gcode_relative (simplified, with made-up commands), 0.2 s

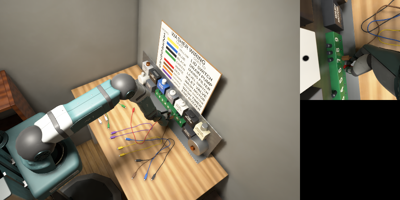R 710 -53 71, 87 29 -39, -22 -48 -85, 0, tips 13 37 124, 16 57 126, 7 45 63. Base. Camera 110 -425 1134, 44 40 -80, 73 -68 7

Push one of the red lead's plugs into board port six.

G91 G1 X0.7 Y2.3 Z-0.9 A0.1 B0.1 C0.5 S0.4
